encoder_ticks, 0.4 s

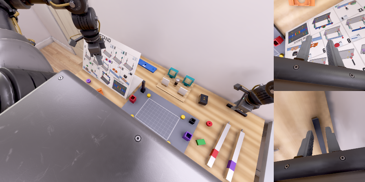R joints 89 21 -126 68 -48 2 -122, 661 -265 15, 22 -2 -98, 97 -9 22, 28. L joints 130 75 -129 129 -84 7 101, 356 467 195, 0 0 -100, 65 76 0, 34. Torso joints 713. Base. Camera 105 40 633, 41 30 -86, 59 -81 0
3066,2285,610,2824,1499,2069,657,28,3524,2897,579,3515,1096,2133,3193,34,713,0,0,2048

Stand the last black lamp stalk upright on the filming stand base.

3043,2271,604,2790,1511,2074,646,0,3524,2897,579,3514,1096,2132,3192,34,713,0,0,2048
